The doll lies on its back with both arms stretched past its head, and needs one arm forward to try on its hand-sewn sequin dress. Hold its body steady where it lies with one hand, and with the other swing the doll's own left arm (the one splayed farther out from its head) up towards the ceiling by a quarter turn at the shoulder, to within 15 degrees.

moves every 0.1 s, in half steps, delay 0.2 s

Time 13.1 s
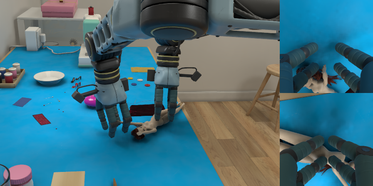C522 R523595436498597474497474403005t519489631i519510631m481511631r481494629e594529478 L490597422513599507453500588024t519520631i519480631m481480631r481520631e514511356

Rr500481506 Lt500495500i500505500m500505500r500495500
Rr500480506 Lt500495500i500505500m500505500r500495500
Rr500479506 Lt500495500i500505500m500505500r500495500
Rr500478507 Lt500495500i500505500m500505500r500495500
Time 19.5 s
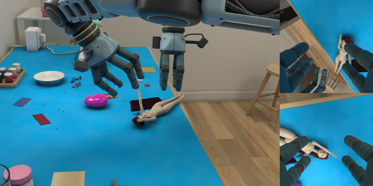C522 R525573439499597474497474404052t519466631i519534631m481534631r481466631e596519485 L496567421560580507427551546053t519534631i519466631m481466631r481535631e514508361

R507502520505474503500
R509504532510464505500r500495500
R508506540510458505500
R509510548510456505500
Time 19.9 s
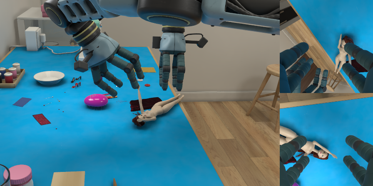C522 R526573440500597475503475403060t519462631i519538631m481537631r481462631e596519485 L496567421560580507427551546053t519534631i519466631m481466631r481535631e514508361

R507514552511456507500
R506518553511456507500
R503524553512456505500
R499530545512456505500
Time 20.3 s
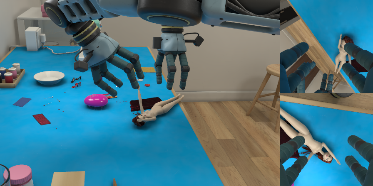C522 R527575447502598480526480405064t519460631i519540631m481539631r481460631e597519487 L496567421560580507427551546053t519534631i519466631m481466631r481535631e514508361

R494538539512456505500
R494546529511456507500
R493550522511456507500
R490552513511456507500
